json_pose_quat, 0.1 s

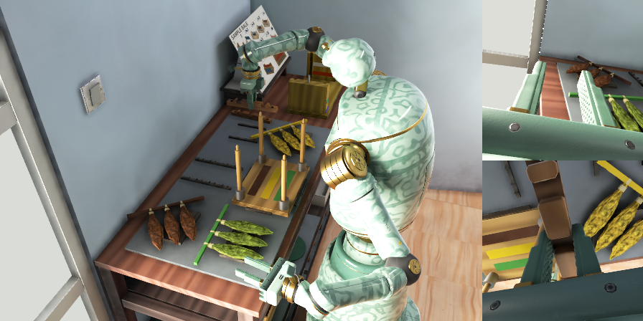R 519 -169 252, 0 -1 -100, 2 -100 1, 22. L 271 541 207, 99 -15 0, -15 -99 0, 36. Base. Camera -56 1263 1156, 32 -73 -60, -93 -37 -5
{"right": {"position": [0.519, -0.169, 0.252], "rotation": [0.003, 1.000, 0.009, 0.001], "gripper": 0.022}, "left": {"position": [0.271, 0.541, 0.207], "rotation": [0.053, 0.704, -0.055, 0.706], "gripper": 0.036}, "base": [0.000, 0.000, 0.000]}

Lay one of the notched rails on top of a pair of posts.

{"right": {"position": [0.476, -0.162, 0.284], "rotation": [0.003, 1.000, 0.009, -0.004], "gripper": 0.000}}
